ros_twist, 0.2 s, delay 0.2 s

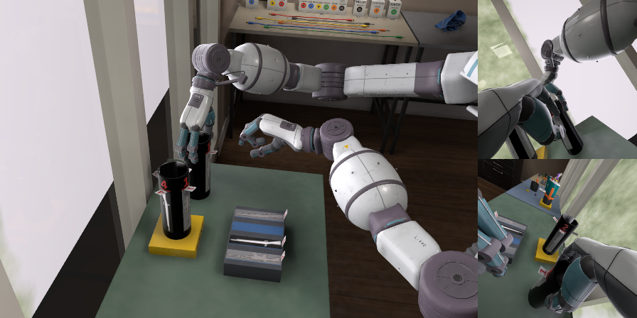R 858 -383 164, -2 -1 -100, 67 74 -2, 66, tips 22 14 154, 30 99 154, 5 102 155. L 724 -337 182, 51 -40 -76, -66 38 -64, 12, tips 21 -36 153, 23 -81 155, 9 -54 92. Camera 1044 612 846, -24 -78 -58, -96 27 4

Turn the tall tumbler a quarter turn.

right_twist: {linear: {x: 0.007, y: 0.002, z: 0.000}, angular: {x: -0.02, y: 0.00, z: -1.15}}
right_gripper: {position: 0.051}
right_thumb: {thumb_x: 0.000, thumb_y: 0.000, thumb_z: 0.000}
right_index: {index_x: 0.000, index_y: 0.000, index_z: 0.000}
right_middle: {middle_x: 0.000, middle_y: 0.000, middle_z: 0.000}
left_twist: {linear: {x: -0.048, y: 0.078, z: -0.032}, angular: {x: 0.46, y: 0.26, z: -0.87}}
left_gripper: {position: 0.012}
left_thumb: {thumb_x: 0.000, thumb_y: 0.000, thumb_z: 0.000}
left_index: {index_x: 0.000, index_y: 0.000, index_z: 0.000}
left_middle: {middle_x: 0.000, middle_y: 0.000, middle_z: 0.000}
